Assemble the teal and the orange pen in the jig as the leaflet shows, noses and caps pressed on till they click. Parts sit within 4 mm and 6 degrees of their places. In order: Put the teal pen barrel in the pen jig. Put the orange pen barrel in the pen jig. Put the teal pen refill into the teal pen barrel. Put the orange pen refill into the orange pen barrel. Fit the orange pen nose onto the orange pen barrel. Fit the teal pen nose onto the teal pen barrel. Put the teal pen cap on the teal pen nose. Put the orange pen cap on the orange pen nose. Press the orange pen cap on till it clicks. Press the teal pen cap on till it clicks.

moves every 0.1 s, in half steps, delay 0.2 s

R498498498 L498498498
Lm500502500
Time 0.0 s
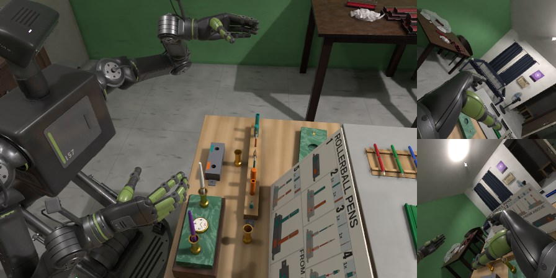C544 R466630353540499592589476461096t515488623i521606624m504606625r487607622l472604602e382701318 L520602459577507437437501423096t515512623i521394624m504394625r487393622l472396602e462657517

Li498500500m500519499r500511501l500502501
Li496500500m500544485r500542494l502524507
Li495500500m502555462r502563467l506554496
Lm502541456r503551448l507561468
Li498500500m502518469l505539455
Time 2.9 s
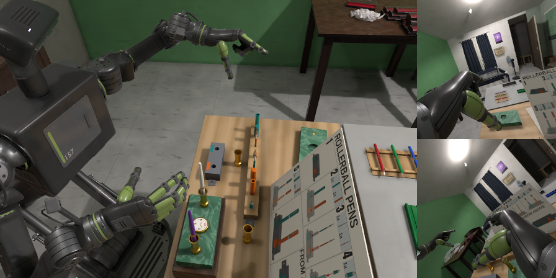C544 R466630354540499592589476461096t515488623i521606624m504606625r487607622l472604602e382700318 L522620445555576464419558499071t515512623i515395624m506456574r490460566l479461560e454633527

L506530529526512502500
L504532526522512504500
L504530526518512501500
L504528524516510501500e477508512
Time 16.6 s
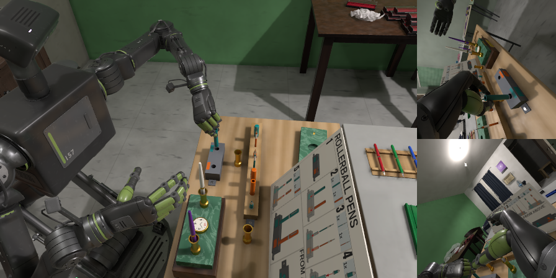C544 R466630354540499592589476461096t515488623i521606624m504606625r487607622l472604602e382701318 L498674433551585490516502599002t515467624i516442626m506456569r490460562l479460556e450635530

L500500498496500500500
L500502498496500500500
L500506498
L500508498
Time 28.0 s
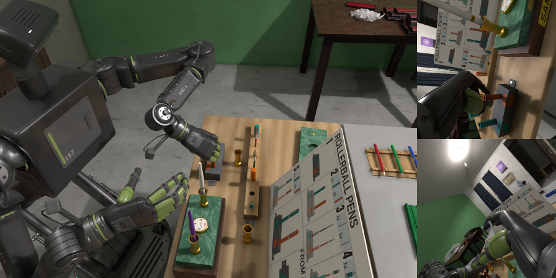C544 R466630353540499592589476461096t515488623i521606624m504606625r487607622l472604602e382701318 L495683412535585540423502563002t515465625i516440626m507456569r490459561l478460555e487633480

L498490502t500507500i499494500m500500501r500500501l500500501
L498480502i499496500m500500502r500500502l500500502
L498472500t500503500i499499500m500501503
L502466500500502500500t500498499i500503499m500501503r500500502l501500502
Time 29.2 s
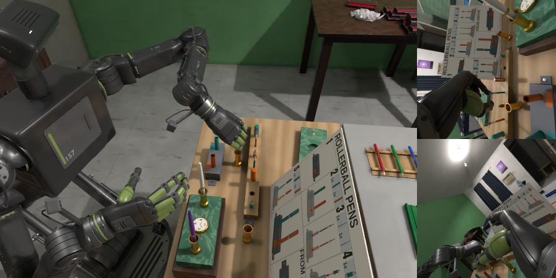C544 R466630353540499592589476461096t515488623i521606624m504606625r487607622l472604602e383701318 L519668412544585527447500585006t515469624i515438625m506457574r490459566l479460559e481628496

L516502499500520500500
L502500500
hold
hold
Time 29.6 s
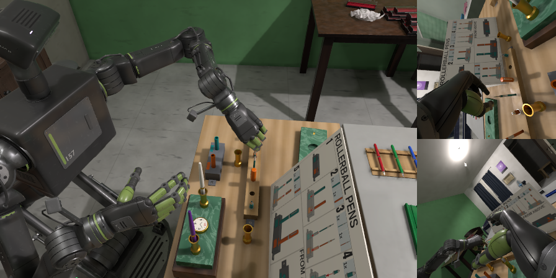C544 R466630353540499592589476461096t515488623i521606624m504606625r487607622l472604602e382701318 L527668412548586519464500593006t515469624i515438625m506457574r490459566l479460559e480629499

L498498500
hold
hold
hold
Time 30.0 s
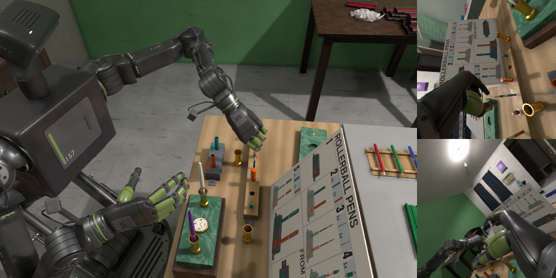C544 R466630353540499592589476461096t515488623i521606624m504606625r487607622l472604602e382701318 L527669412548586519464500593006t515469624i515438625m506457574r490459566l479460559e480629499

L498506498
L500518498
L500534500
L498542500
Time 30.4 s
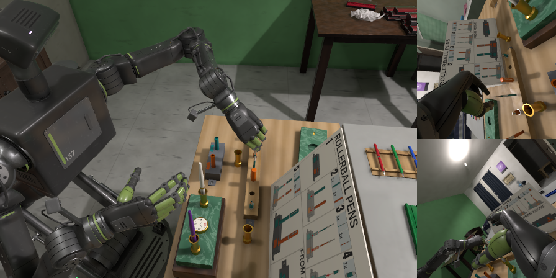C544 R466630353540499592589476461096t515488623i521606624m504606625r487607622l472604602e382701318 L527670411548586519464500593006t515469624i515438625m506457574r490459566l479460559e480630499

L496538500500502498500
L496524500
L498510500
hold
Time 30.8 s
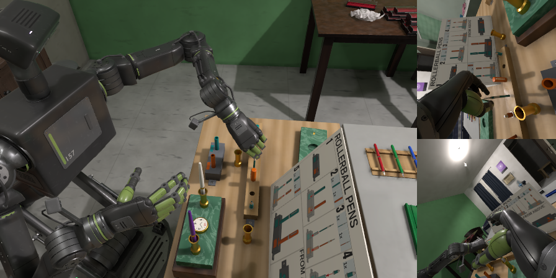C544 R466630353540499592589476461096t515488623i521606624m504606625r487607622l472604602e383701318 L528678411548586519465500594006t515469624i515438625m506457574r490459566l479460559e480634499

hold
Lt500496500i500504500
hold
Lt500496500i501504500
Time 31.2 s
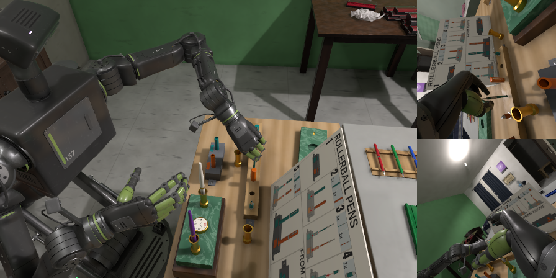C544 R466630353540499592589476461096t515488623i521606624m504606625r487607622l472604602e383701318 L528679411548586519465500594005t515468624i515438625m506457574r490459566l479460559e480634499

Lt500496500i501505500
Lt500496500
Lt500496500i500504500
Lt500499500i500501500
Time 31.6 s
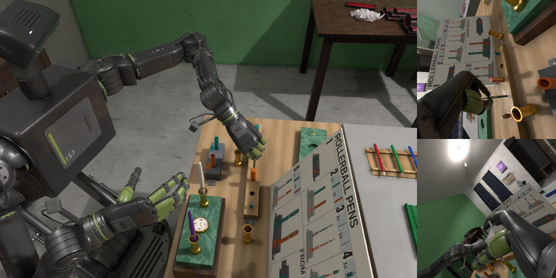C544 R466630353540499592589476461096t515488623i521606624m504606625r487607622l472604602e383701318 L528679411548586519465500594000t515463624i516444626m506457574r490459566l479460559e480634499

Lt500498499i500504499m500500499r500500499l500500499
Lm501500497r500500497l500500498
Lt501495499i501505499l500500497
Lm500500497r500500497
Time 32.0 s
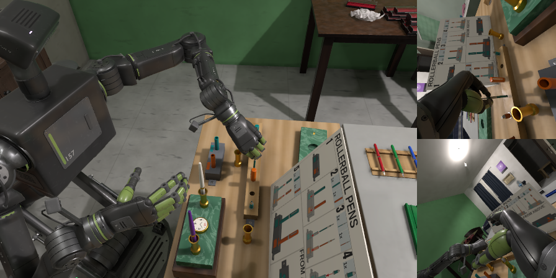C544 R466630353540499592589476461096t515488623i521606624m504606625r487607622l472604602e383701318 L528679411548586519465500594000t515463624i516445626m506457573r490459565l479460559e480634499

hold
Lt500496499
Lm500500499
hold
L498496502
L498488502
L498478500e500486498
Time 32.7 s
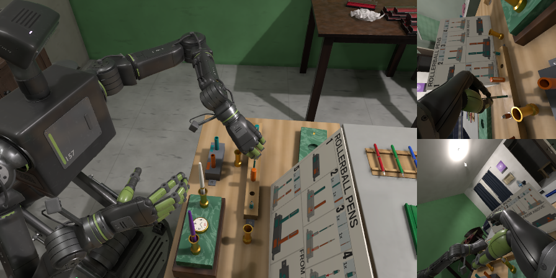C544 R466630353540499592589476461096t515488623i521606624m504606625r487607622l472604602e383701318 L528679411548586519465500594000t515462625i517445626m506457569r490460562l479460556e480634499

L498470500e500484498
L496462500e498482504
L484448505498510500500
L469434512498522500500
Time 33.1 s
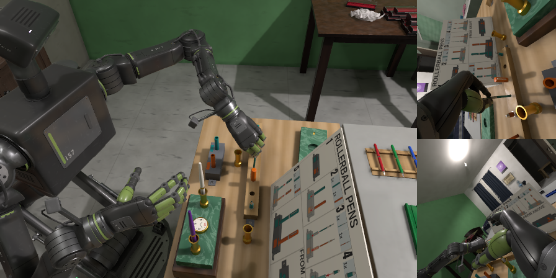C544 R466630353540499592589476461096t515488623i521606624m504606625r487607622l472604602e382701318 L527673411548586518465500594000t515462625i517445626m506457569r490460562l479460556e480631499

L448426522498530500500
L433428533498532500500
L424440549498534500500
L419458560498536502500
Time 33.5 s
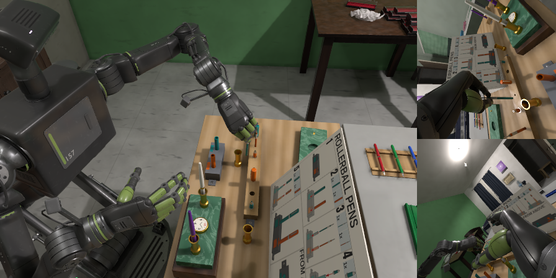C544 R466630353540499592589476461096t515488623i521606624m504606625r487607622l472604602e382701318 L518659415551585507484501599000t515462625i517445626m506457569r490460562l479460556e473628508

L423476569498534502500
L433490569498532502500
L452500555498524502500
L469506534498514502500
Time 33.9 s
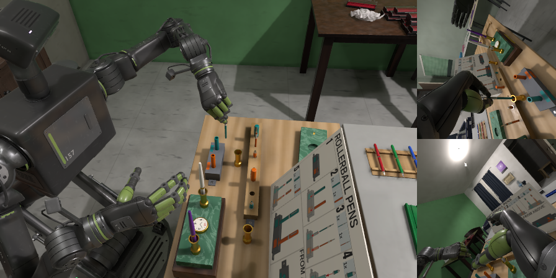C544 R466630354540499592589476461096t515488623i521606624m504606625r487607622l472604602e382701318 L502653429552585492509503600000t515462625i517445626m506457569r490460562l479460556e458631524

L487504513500506502500
hold
L500500498
hold
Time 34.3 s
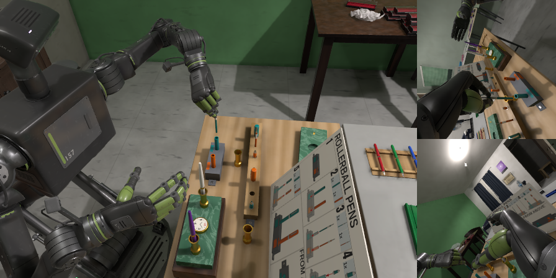C544 R466630354540499592589476461096t515488623i521606624m504606625r487607622l472604602e382701318 L498654433550586488516504599000t515462625i517445626m506457569r490460562l479460556e452633528

hold
hold
L496504498498500500500
L496510498494500502500
L498516500494500504500
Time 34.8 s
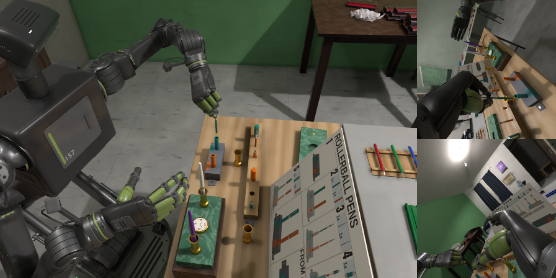C544 R466630354540499592589476461096t515488623i521606624m504606625r487607622l472604602e382701318 L498654433550586488516505599000t515462625i517445626m506457569r490460562l479460556e452633528

L500516502494500504500
L502514500
L502510496
L502512496
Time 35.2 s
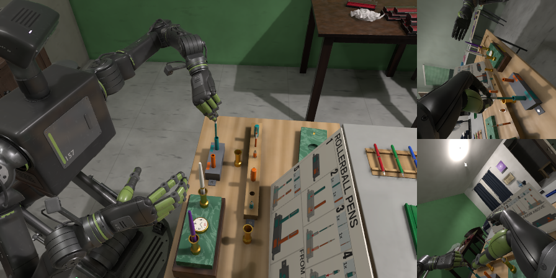C544 R466630354540499592589476461096t515488623i521606624m504606625r487607622l472604602e382701318 L498658433548586484515509598000t515462625i517445626m506457569r490460562l479460556e450634530

L500516498
L496526500
L496538500
L498548500t501496499l500500499
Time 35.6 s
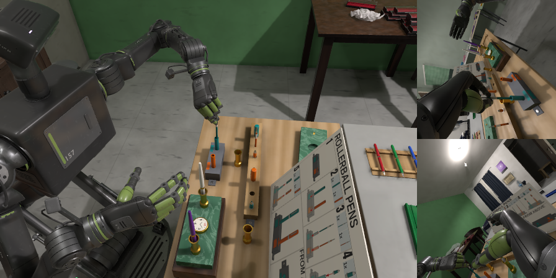C544 R466630354540499592589476461096t515488623i521606624m504606625r487607622l472604602e382701318 L498662433548586484515509598000t515462625i517445626m506457569r490460562l479460556e449635530

L498552500
L498546500
L498534498
L498522498
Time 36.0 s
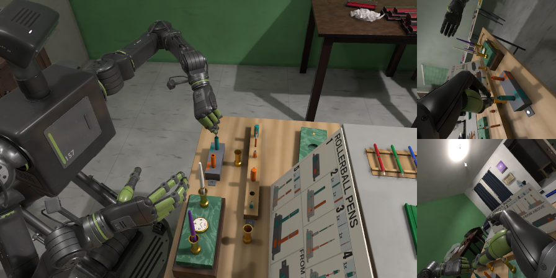C544 R466630354540499592589476461096t515488623i521606624m504606625r487607622l472604602e382701318 L498673433548586484515509598000t515462625i517445626m506457569r490460562l478460556e448636531

L498514498t501497499i500503499
L498508500t500499500i500501500
Lt500501500i500499500
L500500498t500503500i500497500
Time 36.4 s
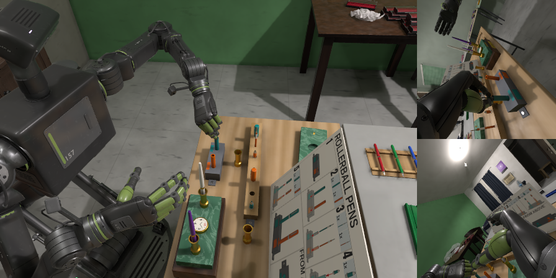C544 R466630354540499592589476461096t515488623i521606624m504606625r487607622l472604602e382701318 L498677433549586484515509598000t515462625i516444626m506457569r490460562l478460555e448636531

Lt500505500i500495500
Lt500507499i499493499m500500502r500500502l500500502
Lt500504500
Li499498500m500500502r500500502
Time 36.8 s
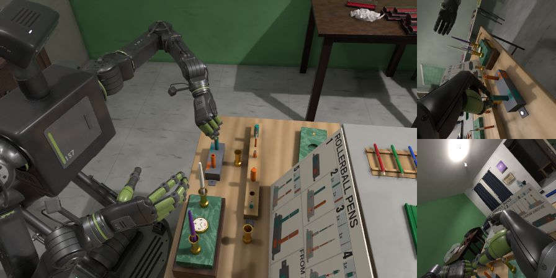C544 R466630354540499592589476461096t515488623i521606624m504606625r487607622l472604602e382701318 L498677433549586484515509598003t515467625i516440626m506457570r490460562l478460556e448636531

Lm500500502r500500502l501500502
Lm500500502r500500502
L498498498m500500502
Lm500500502r500500501l500500501
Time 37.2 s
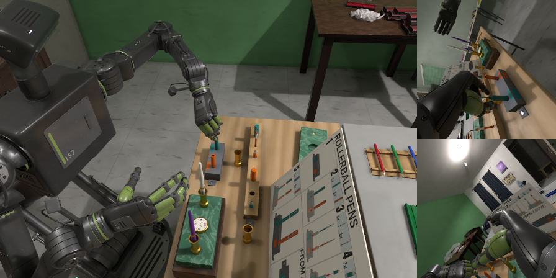C544 R466630354540499592589476461096t515488623i521606624m504606625r487607622l472604602e382701318 L498677433549586484515509598007t515469625i515438626m506457573r490460565l479461559e448636531

hold
L498498498
hold
L498494498
L500486498
L500478498
L498474500
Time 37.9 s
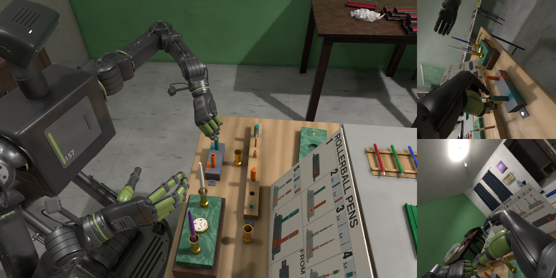C544 R466630354540499592589476461096t515488623i521606624m504606625r487607622l472604602e382701318 L498676432549586484515509598006t515469625i515438626m506457574r490460566l478461559e448636530

L498468500
L498462500
L510464499500496500500
L528472500502486500500
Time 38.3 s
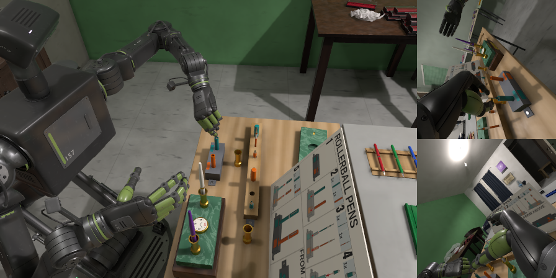C544 R466630354540499592589476461096t515488623i521606624m504606625r487607622l472604602e382701318 L498670433549586484515509598006t515469625i515438626m506457574r490460566l478461559e448636530

L550482502506476498500
L570488501506470498500e536488477
L582496502506468498500e538486471
L586502504506466498500e543488467
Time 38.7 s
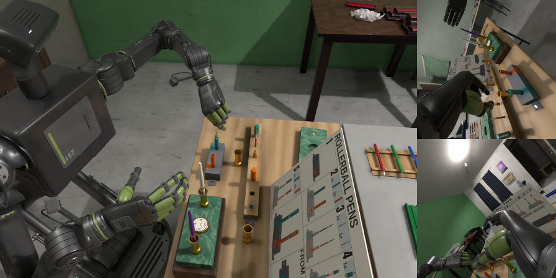C544 R466630354540499592589476461096t515488623i521606624m504606625r487607622l472604602e382700318 L508665434550586494500507600006t515469625i515438626m506457574r490460566l478461559e454634527

L582506504506466498500e543492463
L574508503506470498500
L558510502506474498500
L536508501504478498500
